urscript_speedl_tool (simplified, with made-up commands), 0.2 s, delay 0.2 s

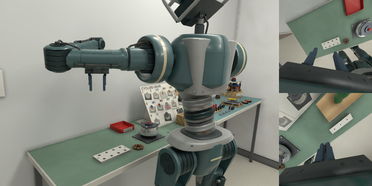R 315 375 1263, 1 100 -1, 95 -1 31, 8. L -200 178 966, 0 100 0, 99 0 16, 52. Base. Camera 503, 0 20 98, 100 -2 0

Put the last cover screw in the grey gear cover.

right: speedl(in_tool([-0.035, -0.221, -0.033, -0.02, 0.01, -0.11]), a=5)
right: rq_move(255)
left: speedl(in_tool([0.000, 0.000, 0.000, 0.00, 0.00, 0.00]), a=5)
left: rq_move(134)
set_base([0.000, 0.000, 0.00])
